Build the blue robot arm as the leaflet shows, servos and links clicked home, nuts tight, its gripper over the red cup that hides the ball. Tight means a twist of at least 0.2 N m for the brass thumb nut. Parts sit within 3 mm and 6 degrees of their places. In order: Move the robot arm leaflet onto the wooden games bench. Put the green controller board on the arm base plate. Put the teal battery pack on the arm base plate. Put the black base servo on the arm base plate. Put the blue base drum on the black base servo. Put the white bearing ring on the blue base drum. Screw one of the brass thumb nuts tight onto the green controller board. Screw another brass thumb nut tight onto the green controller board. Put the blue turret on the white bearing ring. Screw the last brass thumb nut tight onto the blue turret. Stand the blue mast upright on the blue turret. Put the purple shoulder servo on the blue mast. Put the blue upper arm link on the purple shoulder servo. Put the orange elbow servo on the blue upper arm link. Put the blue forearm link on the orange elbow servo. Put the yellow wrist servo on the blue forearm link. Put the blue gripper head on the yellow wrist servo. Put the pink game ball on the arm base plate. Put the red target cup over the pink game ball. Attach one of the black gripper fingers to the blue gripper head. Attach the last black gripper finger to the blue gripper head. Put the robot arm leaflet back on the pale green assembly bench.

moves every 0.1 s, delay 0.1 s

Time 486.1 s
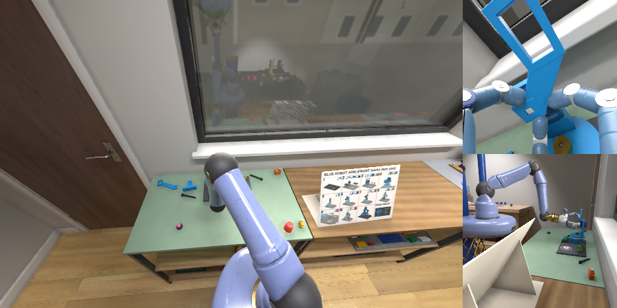C541 R477668407488513598548587495026t500476631i515509631m482511631e493582326

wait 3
R500499499t500508497i497495498m507493494
Rt500503499i499498499m502496498
R501499499t500499500i501500500m499500500
R501499498i501500500m499500500
Rt500498500i502500500m498501500
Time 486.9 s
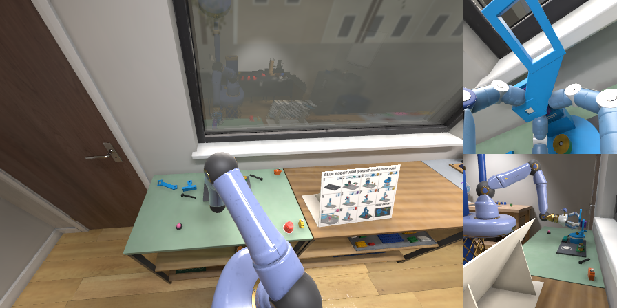C541 R477668406488513599548587495028t500475631i515510632m481511632e493581326

Rt500498500i503500500m498501500
R500500499t500495501i506502500m495502500
Rt500492502i513507501m491505501
Rt500494503i512507502
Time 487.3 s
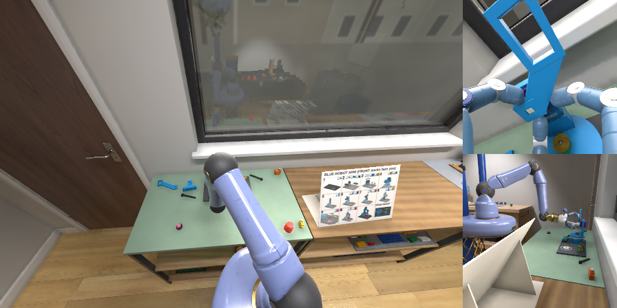C541 R477668406488513598548587495040t500469633i522513632m476514632e493581326

Rt500498501i507504501m496502501
R500500498i502501501
R501499489
R502499480
